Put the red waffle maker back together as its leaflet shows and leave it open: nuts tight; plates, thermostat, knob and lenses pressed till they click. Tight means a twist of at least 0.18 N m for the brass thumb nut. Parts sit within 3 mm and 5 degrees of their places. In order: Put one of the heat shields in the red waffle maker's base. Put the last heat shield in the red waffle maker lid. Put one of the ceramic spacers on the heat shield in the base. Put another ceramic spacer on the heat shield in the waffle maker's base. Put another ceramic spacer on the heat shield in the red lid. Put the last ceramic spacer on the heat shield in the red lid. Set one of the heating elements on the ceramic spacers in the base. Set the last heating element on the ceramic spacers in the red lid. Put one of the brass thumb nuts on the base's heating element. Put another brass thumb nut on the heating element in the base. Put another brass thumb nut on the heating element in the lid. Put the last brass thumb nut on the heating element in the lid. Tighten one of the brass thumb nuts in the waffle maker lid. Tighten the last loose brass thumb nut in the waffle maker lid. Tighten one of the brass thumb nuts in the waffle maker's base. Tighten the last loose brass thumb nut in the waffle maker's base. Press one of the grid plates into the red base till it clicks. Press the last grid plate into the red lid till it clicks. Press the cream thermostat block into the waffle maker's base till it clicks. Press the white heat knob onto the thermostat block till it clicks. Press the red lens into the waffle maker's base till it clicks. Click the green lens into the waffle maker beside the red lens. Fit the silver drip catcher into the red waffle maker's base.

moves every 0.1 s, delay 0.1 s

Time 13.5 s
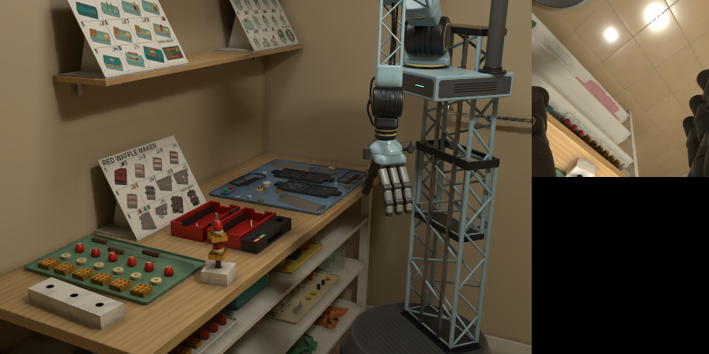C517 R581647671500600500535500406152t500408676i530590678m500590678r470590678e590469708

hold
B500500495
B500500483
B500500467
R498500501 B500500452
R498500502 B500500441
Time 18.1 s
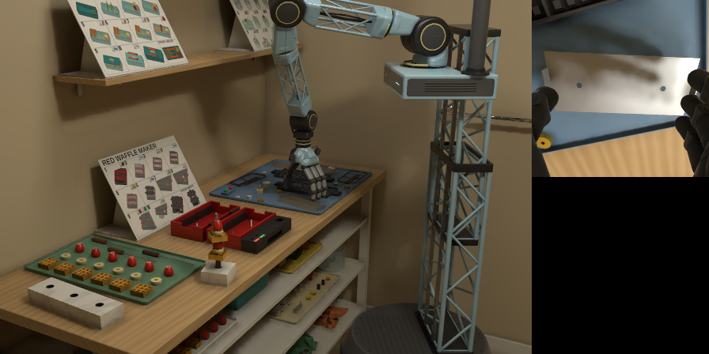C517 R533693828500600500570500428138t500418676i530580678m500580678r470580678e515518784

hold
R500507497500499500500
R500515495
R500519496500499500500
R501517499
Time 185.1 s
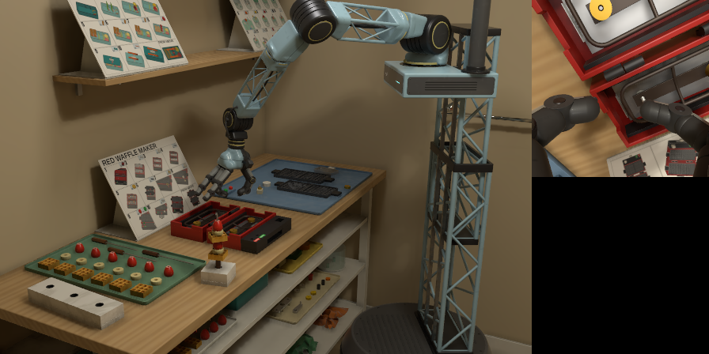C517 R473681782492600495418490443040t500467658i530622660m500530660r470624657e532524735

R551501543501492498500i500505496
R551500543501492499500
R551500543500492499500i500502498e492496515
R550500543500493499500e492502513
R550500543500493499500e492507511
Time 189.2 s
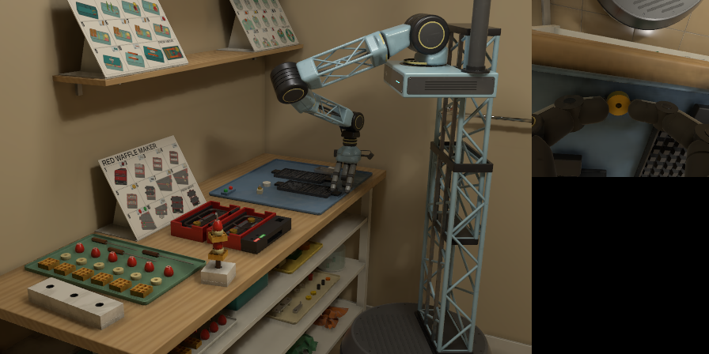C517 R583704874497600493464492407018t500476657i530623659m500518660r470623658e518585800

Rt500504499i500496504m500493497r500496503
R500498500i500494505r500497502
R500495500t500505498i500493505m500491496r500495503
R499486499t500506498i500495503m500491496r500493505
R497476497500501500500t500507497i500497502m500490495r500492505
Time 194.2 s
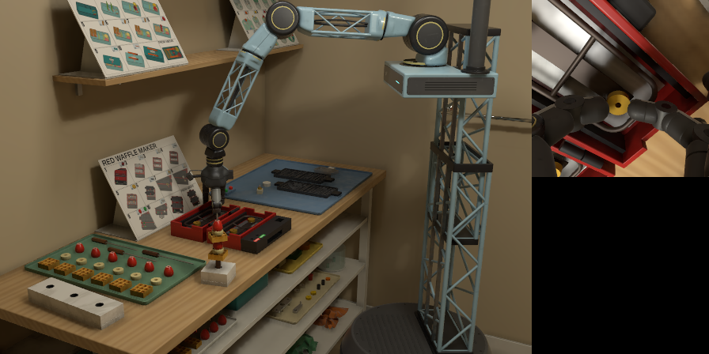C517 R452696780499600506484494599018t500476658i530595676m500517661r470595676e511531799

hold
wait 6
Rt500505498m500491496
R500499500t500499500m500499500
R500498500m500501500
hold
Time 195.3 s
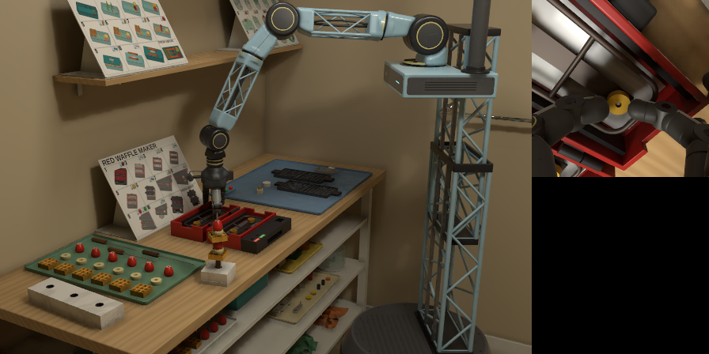C517 R452696780499600505484494599018t500476658i530595676m500518661r470595676e511531799

R500497500t500498500m500502500
R500495500t500497500i500508496m500504500r500508496
R500489500t500494500i500517491m500507500r500518490e500492503
R500483500i500522486m500507499r500520488e501487506
R500476501t500497500r500518488e502480505
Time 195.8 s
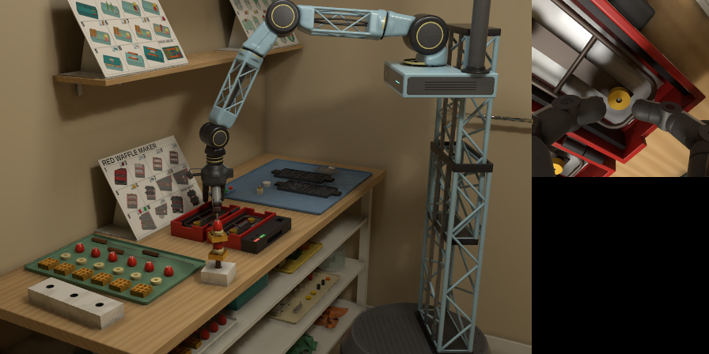C517 R451692780498600506484494599029t500472658i530610668m500524661r470611668e512528800

R501473500i500513490r500512491
R500475499r500508494
R501482499500500499500t500501500i500505496r500505496
R500490500t500501500i500502498
hold
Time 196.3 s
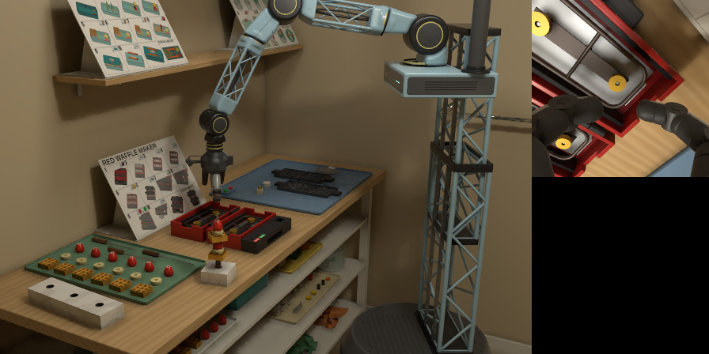C517 R452682780499600506484494599032t500471658i530623658m500527660r470624658e513518801

R500500500i500501499r500501499
hold
hold
Rt500493508i500496504m500507507r500497503
Rt500475518i500485511m500527517r500486510
Rt500451519i500475517m500549518r500480514
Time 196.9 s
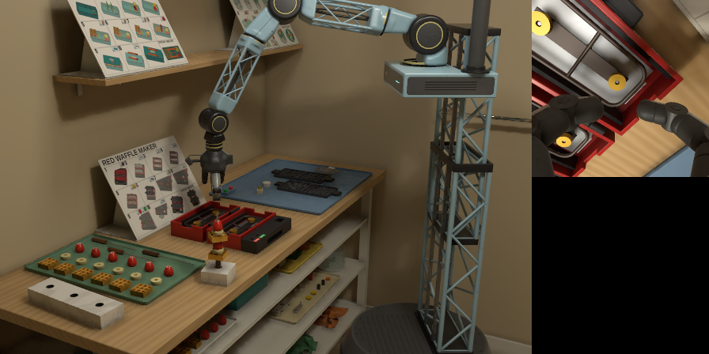C517 R452682780499600506484494599040t500468663i530623659m500531665r470621660e513518801

Rt500450511i500472516m500553509r500475514
Rt500463502i500480511r500487507
Rt500479497i500489505m500516498r500494502
Rt500489497m500505499r500496501
Rt500495498
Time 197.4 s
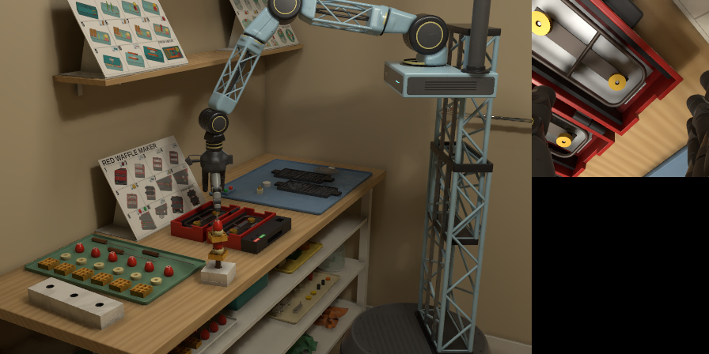C517 R452682780499600506484494599152t500411677i530591678m500589678r470594677e513518801

R500500500500499500500t500500499i500498500m500498500r500495501
R500500500500492500500t500505500i500495500m500494500r500494500
R500500500500485500500t500508500i500492500m500492500r500492500
R500500501500480500500t500510500i500490500m500491500r500491500
R501500501500478500500t500510500i500490500m500490500r500490500
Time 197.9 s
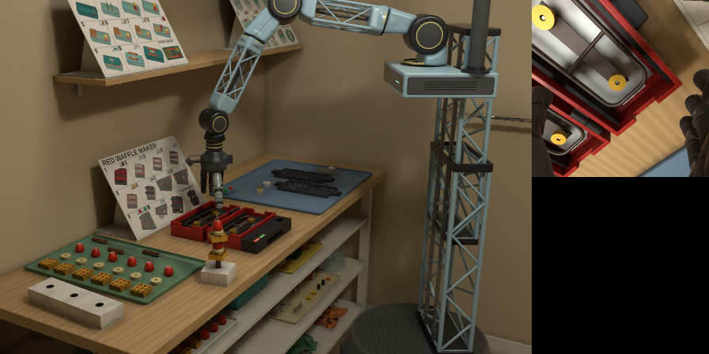C517 R451682779498600506470494595144t500415676i530583678m500582679r470583679e513519803

R501500500500478500500t500509499i500490499m500490499r500490499e500501512
R501500500500478500500t500507499i500490499m500490499r500490499
R500500500500478500500t500506500i500490500m500490500r500490500
R500500500500477500500t500506500i500490500m500489500r500490500
R500500500499477500500t500507500i500489500m500489500r500489500
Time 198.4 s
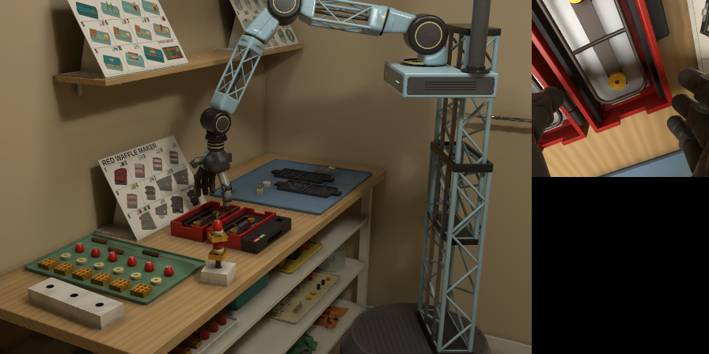C517 R452682780496600505435494576117t500426676i530567678m500566678r470567678e513519808

R500500500499478500500t500508500i500489500m500489500r500489500
R501500501500478500500t500509500i500489500m500489500r500489500e500505516
R501499499500478500500t500509500i500489500m500489500r500489500
R500500500500478500500t500510500i500488500m500488500r500489500
R499499501500478500500t500510500i500488500m500488500r500488500
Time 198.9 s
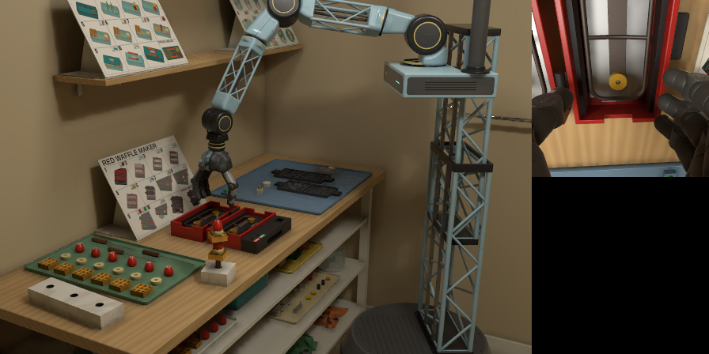C517 R452682779495600503411494544088t500438676i530550678m500549678r470550678e513521815

R500500500500478500500t500510500i500488500m500488500r500488500
R500500500499477500500t500510500i500488500m500488500r500488500
R501500500499477500500t500510500i500488500m500489500r500489500
R500500500500478500500t500511500i500489500m500489500r500489500
R500500500500478500500t500511500i500489500m500489500r500488500
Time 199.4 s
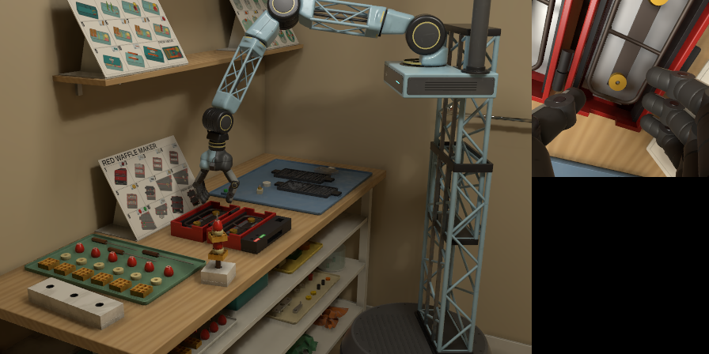C517 R452682779494600500400494505056t500452676i530532678m500531678r470533678e514523821

R500500499500478500500t500512500i500489500m500488500r500488500e501509516
R500500501500478500500t500512500i500488500m500488500r500488500
R500500501499478500500t500512500i500495500m500495500r500494500
R500500500499477500500t500512500i500495500m500496500r500495500
R500500500500477500500t500512500
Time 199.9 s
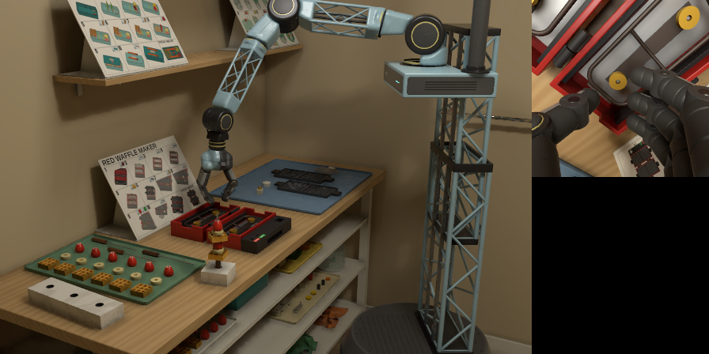C517 R452682779494600498406494466025t500468676i530518678m500517678r470518678e514527829

R500500500500477500500t500513500
R500500500500478500500t500508497i500495498m500495498r500495498
R500500500500478500500t500502500i500499500m500499500r500499500
R500499500500478500500t500502500e502509512
R501500500500478500500t500506498i500498499m500498499r500498499
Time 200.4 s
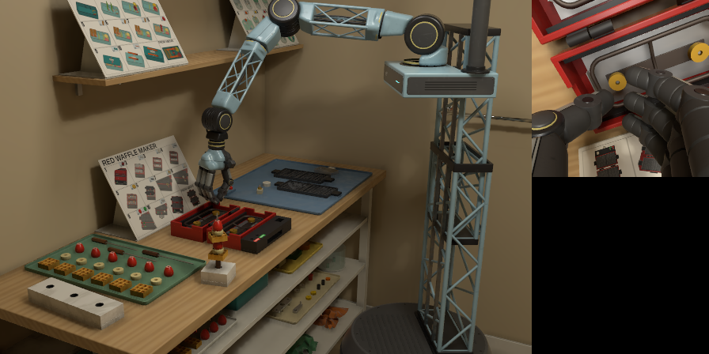C517 R451682779496600496427494431010t500480675i530514678m500514678r470514678e515530834

R500500500499478500500t500515494i500493497m500493497r500493497
R500500499499477500500t500501500i500501500m500501500r500501500
R500500500500477500500
R500500500500477500500t500494503
R500500500500478500500i500502501m500502501e502510509
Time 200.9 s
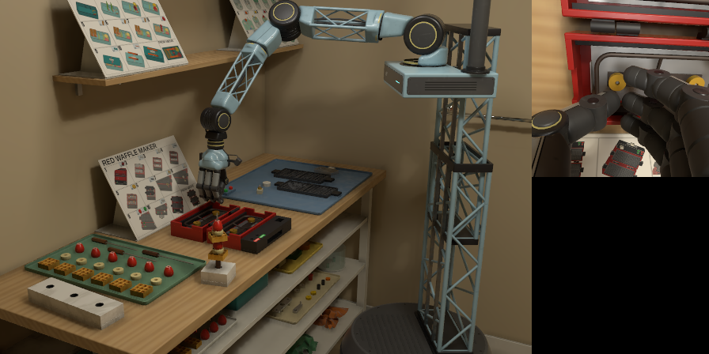C517 R452682779497600495460494408005t500485675i530514677m500514677r470514677e516534838

R500501500500478500500
R499501500500478500500
R500502500500477500500
R500502499499477500500
R500503500500478500500
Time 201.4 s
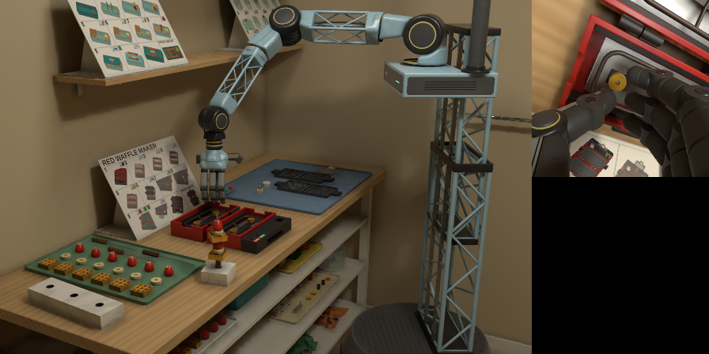C517 R451682779500600494500494400008t500483676i530515678m500515678r470515678e517539841

R500504501500478500500e501512505
R500505499500478500500e501512503
R500505500500478500500
R500506499500477500500
R501506499500477500500
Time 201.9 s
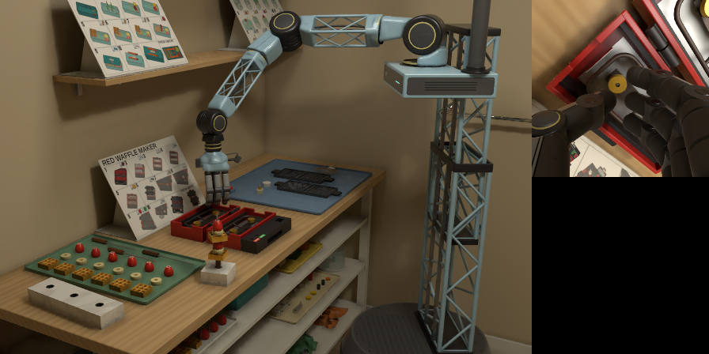C517 R451684779502600495539494408008t500483676i530515678m500515678r470515678e517544842

R501507499500480500500e501511501
R500506500500483500500e501510501
R500504501500490500500e502507503
Re501501501
hold
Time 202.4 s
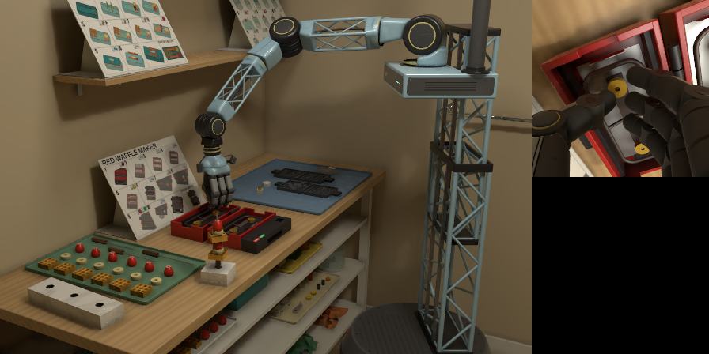C517 R452687779504600495563494423008t500483676i530515678m500515678r470515678e517548843

hold
R500500500500500500500i500489496r500487494
Ri500483492r500483492
Ri500483492r500483492
Ri500486492r500486491
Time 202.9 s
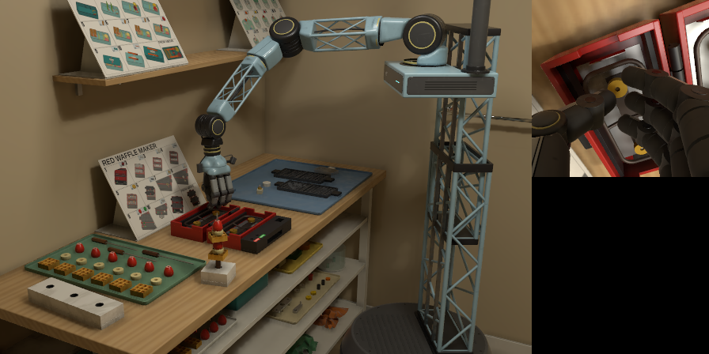C517 R452687779504600495563494423008t500483676i530503673m500515678r470502672e517548843

Ri500490492r500490492
Ri500493493r500493493
Ri500495494r500495494
Ri500496494r500496494
Ri500496494r500496494
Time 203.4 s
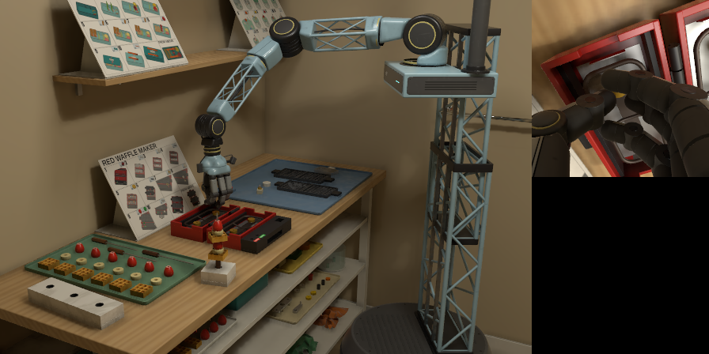C517 R452687779504600495563494423008t500483676i530489662m500515678r470488661e517548843

Ri500497494r500497494
Ri500497494r500497494
Ri500497495
R500501500
R500505501i500499498
R500509501i500500499
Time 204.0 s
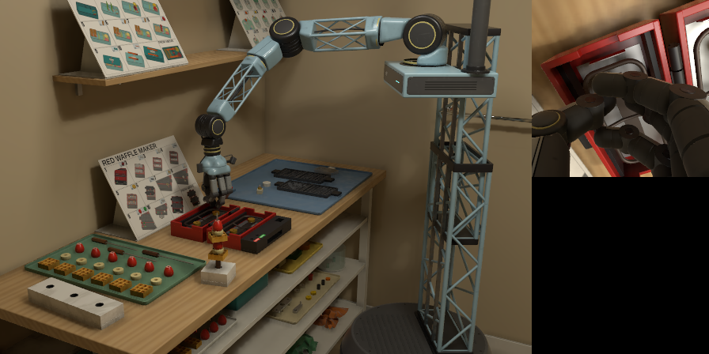C517 R452688779504600495563494423008t500483676i530484652m500515678r470484652e517549842

R499511501
R499511501
R500510500500503500500
R501508500500507500500
R501505500500516500500
